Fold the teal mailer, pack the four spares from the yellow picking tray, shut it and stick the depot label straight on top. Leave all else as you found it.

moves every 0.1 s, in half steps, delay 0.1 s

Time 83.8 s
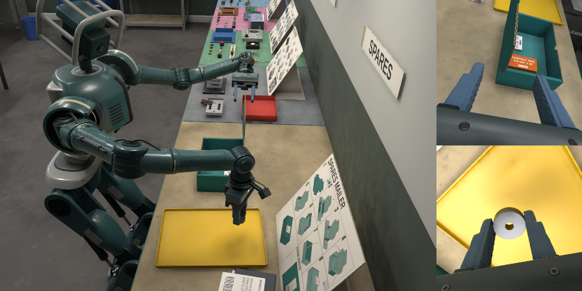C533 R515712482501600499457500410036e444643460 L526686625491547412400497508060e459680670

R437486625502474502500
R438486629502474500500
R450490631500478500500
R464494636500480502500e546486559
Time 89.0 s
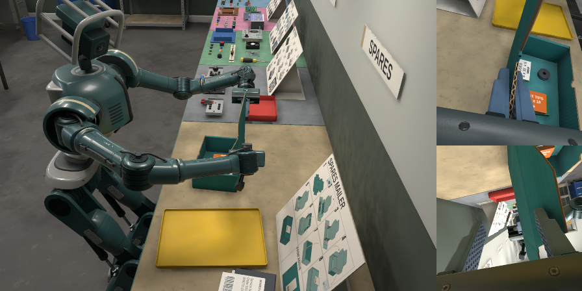C533 R523688532507547588400501507059e448655463 L526690595493547412400500508004e461687660

R485502548502500500481
R493502552e508492510
R501502549500500502481e517490519
R511500539
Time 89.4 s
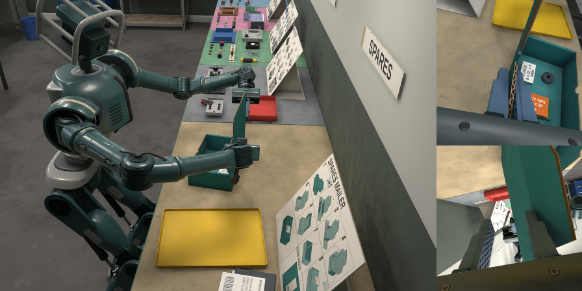C533 R521688541507547588400501508037e448655463 L526690595493547412400500508005e461687660

R516500523500500500472 L503502496502496500540
L505502497502498500540
L507498497500500498540
R502502500 L506498499500500498540
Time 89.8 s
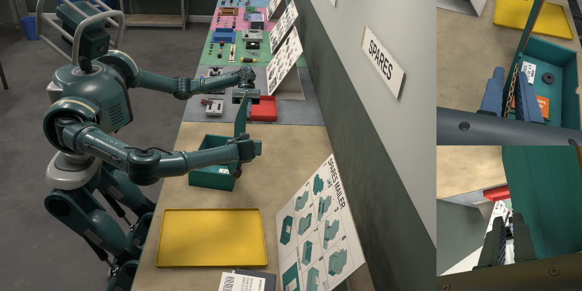C533 R523688546506547588400500507001e451654467 L526690594493547412400499508023e461687660

L503498505500500500532
L505498531
L507496564
L508496595
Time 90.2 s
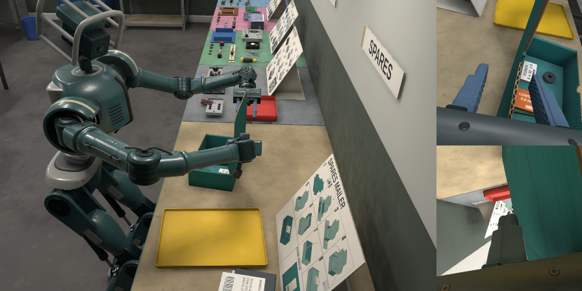C533 R523688546506547588400500507000e451654467 L527690599493548412400500508059e461686662

L512496606
L529496586
L546496551
L554500526
